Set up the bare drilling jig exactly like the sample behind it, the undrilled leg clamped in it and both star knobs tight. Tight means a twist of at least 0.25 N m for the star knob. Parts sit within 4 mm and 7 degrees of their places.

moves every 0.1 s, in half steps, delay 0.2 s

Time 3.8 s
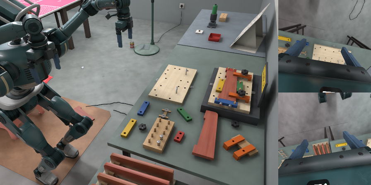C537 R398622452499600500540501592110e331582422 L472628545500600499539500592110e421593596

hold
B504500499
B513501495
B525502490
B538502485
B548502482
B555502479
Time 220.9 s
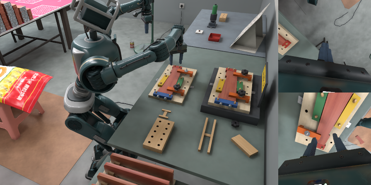C537 R547676566500600499404500472050e516618495 L500652637500600499469501595000e441626665

B508496571
B507496565
B507496559
B506497552
B505497543
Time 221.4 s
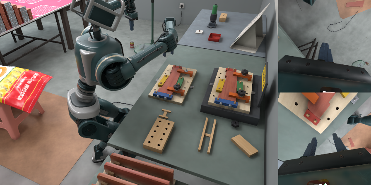C537 R537676596500600499415500447050e527618520 L473652651500600500445501583000e408626663

B504498533
B503499523
B501499512
hold
hold
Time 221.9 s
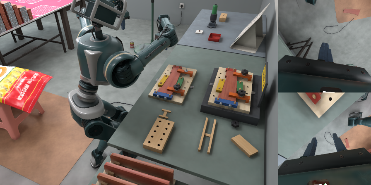C537 R530676610501600499423500436050e530618535 L459652656500600500434501575000e391626658

hold
hold
hold
R511496480500490500503
R524490454500478500500
R539484427500466500500
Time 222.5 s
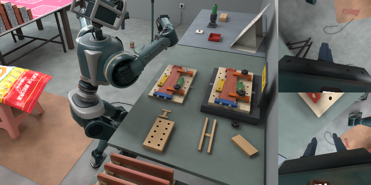C537 R530676609501600499423500436050e530618535 L459652656500600500434500575000e390626657

R548482405500456500500
R554480394500450500500
R556478388500448500500
R558478387500448500500
R558480387499448499500
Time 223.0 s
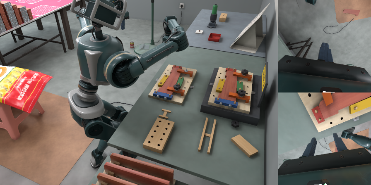C537 R541672588501600500449500414053e542615514 L459652656500600500434500575000e390626657

R558482387499448499500
R558482387499448499500
R559484388499446499500
R559484388499446501500e489508404
R558486387499448501500e485512411
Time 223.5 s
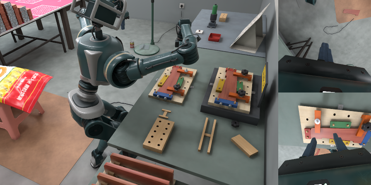C537 R557666557501600501497501400053e548617483 L459652656500600499434500575000e390626657

R558488387499448499500e481518416
R558490387499446499500
R558490387499446499500
R558492387499446499500
R558498387499446499500
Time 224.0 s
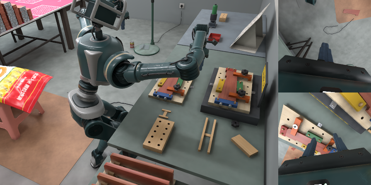C537 R573663526500600501546500411053e543621458 L459652656500600500434500575000e390627657

R558502387499446499500
R559504388499446499500
R559508388499446499500e479506469
R559516388499446499500
R558526390500448497500
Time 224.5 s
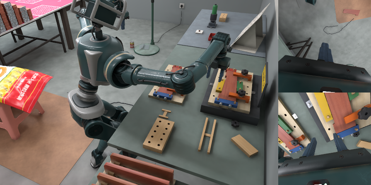C537 R588662494500600500583500445053e537627444 L459652656500600500434500575000e390627657

R555538392499450499500
R554552400499452499500
R549566411497456497500
R536576433497466497500
R526578455500478497500
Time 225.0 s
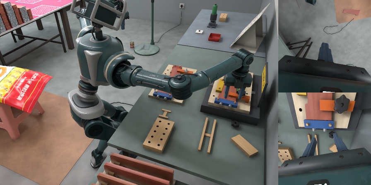C537 R604671464499600501599501490053e535630440 L459652656500600500434500575000e390627657

R518568475500488497500
R510556487499494499500
R504542496500496500500
R501532499
R500516500
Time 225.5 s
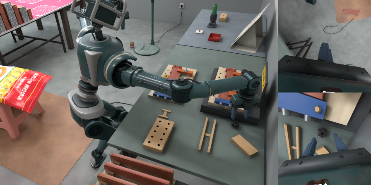C537 R610690452500600500600500509053e536636440 L459652656500600500434500575000e390627657

hold
R500500500
hold
R500502500500498500500
R496506502499492499500
R489510503499484499500
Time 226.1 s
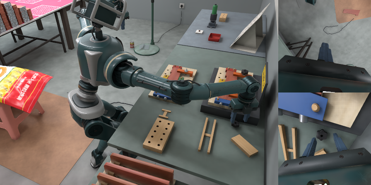C537 R610694452500600500599500510053e536637440 L459652656500600500434500575000e390627657

R487510502500484500500
R493510502500486500500
R496514502
R499518501
R500520500
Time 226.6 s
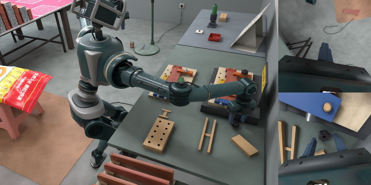C537 R608696453500600500598500522053e534638438 L459652656500600500434500575000e390627657

R500518500500500500460
R500512500500500500460
R500504500500500500460
R500500500500500500460
R500496500e499490501
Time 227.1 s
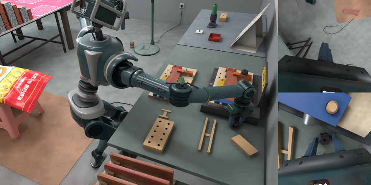C537 R608701453500600500597500523040e534639438 L459652656500600500434500575000e390627657

R500480500
R500460503
R499446501
R497432503500498500500
R492416517500488500500
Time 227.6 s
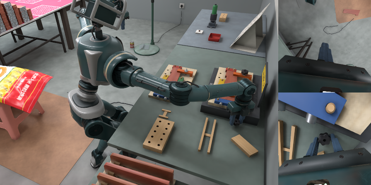C537 R607696453500600500597500523038e534637438 L459652656500600500434500575000e390626657

R485404539500476500500
R476412566499462501500
R466430589499448501500
R460452603500438500500
R458470611500434500500
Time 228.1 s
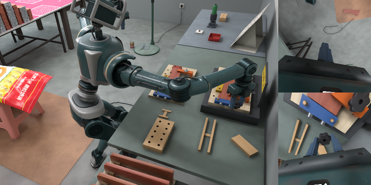C537 R604674461501600500592500539038e534632438 L459652656500600500434500575000e390626657

R456484616500432500500e513482524
R456494616500432500500e518482531
R456498616500432500500
R456504616501432501500
R455510617501432501500
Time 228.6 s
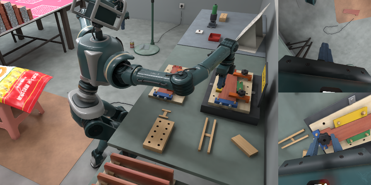C537 R593666492501600500551500586038e537628444 L459652656500600500434500575000e391627657

R456514616500432500500
R456516616500432500500
R458518614500432500500
R456522613500432500500e522492573
R456524613501434499500
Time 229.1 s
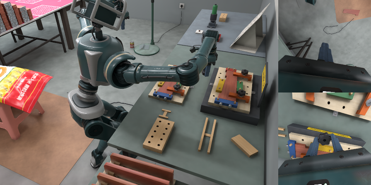C537 R581669524500600500488500599038e545626459 L459652656500600500434500575000e391627657

R459524607501438499500
R464526599501442501500
R470528584501450501500
R475528567501460499500
R483526547501472499500
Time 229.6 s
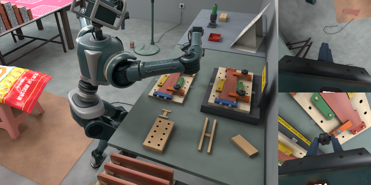C537 R570675554500600500432500574038e550626482 L459652656500600500434500575000e390626657

R488524530500482500500
R493516516500492500500
hold
hold
R501498499500500500500
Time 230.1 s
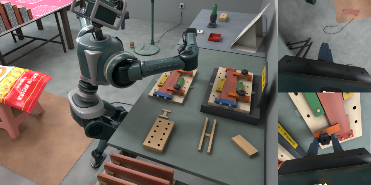C537 R565682566500600500416500555038e550629492 L459652656500600500434500575000e390626657

hold
R500500500
R500506500
R503512500497500500500
R503516500
R500518500
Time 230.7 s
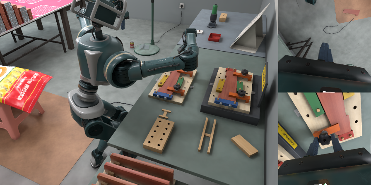C537 R565683566500600500416500555038e550629492 L459652656500600500434500575000e390626657

R499516499
R500514500
hold
R500504500
hold
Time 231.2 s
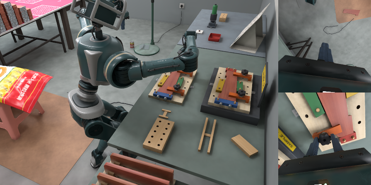C537 R565687566500600499416500555038e551631493 L459652656500600500434500575000e390626657

hold
R501498499499526499500
R501498499499554499500
R501498499500582500500e499488499
R501498499500602500500
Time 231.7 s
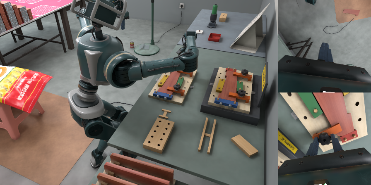C537 R565687566500600499425500566038e551631493 L459652656500600500434500575000e390626657

R500498497500610500500
R500498497500610500500
R500498497499610501500
R501498499499612501500
R500498497499612501500
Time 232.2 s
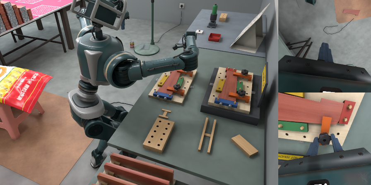C537 R566687566500600499512501599038e550630493 L459652656500600500434500575000e390626657

R500498497500612500500e499488499
R500498497500612500500
R500498497499612501500
R501498499499612501500
R501498499500610500500
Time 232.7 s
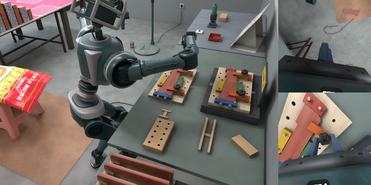C537 R565687566500600499592500538038e550628493 L459652656500600500434500575000e390626657

R501498499500610500500e499490501
R501498499501612501500
R501498499501612501500
R501498499501612501500e497484503
R501498499501612501500
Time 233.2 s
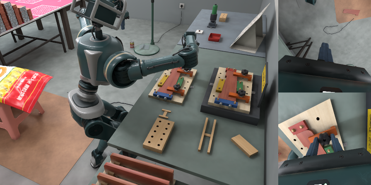C537 R565687566501600499579499438038e550626493 L459652656500600500434500575000e390626657

R501498499501612501500
R501498499501612501500
R501498499501612501500
R501500499500612500500
R501500499500612500500
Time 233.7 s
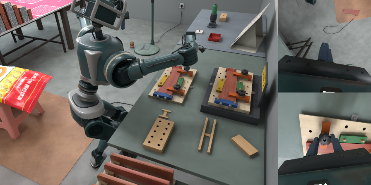C537 R565687566500600499485499401038e549623493 L459652656500600500434500575000e390626657

R501500499500612500500
R501500499500608500500
R501500499500590500500e496486502
R501498499500566500500
R501498499500538500500
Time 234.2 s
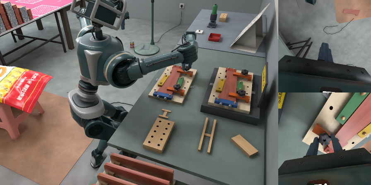C537 R565687566500600499407500462038e549621494 L459652656500600500434500575000e390626657

hold
hold
hold
R500500500500500500500
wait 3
R501500499500472500510
R500498497500440500509
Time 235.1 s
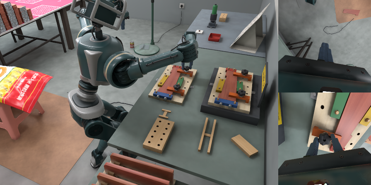C537 R565687566500600499401500486038e548619495 L459652656500600500434500575000e390626657

R500498497500414500500
R500498500501394499500
R500500500501386499500
R500500500500384500500
R500500500500384500500
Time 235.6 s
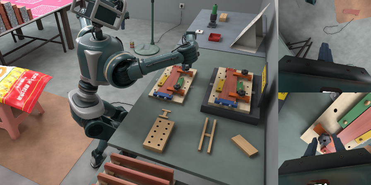C537 R565687566501600499428500431047e549622494 L459652656500600500434500575000e390626657

R500500500500384500500e501506499
R500500500500384500500
R500500500500384500500
R500500500500384500500
R500500500500384500500
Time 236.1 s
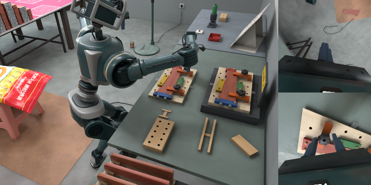C537 R565687566500600499529499404047e550624493 L459652656500600500434500575000e390626657

R500500500501384499500
R500500500501384499500e501504501
R500500500500382500500
R500500500500382500500
R500500500500384500500
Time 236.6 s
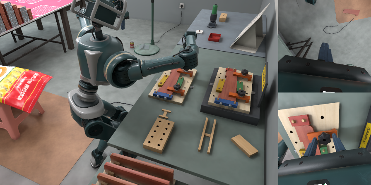C537 R565687566500600499599500483047e550627493 L459652656500600500434500575000e390626657

R500500500500384500500
R500500500500384500500e500500503
R500500500500384500500
R500500500500384500500
R500500500500384500500
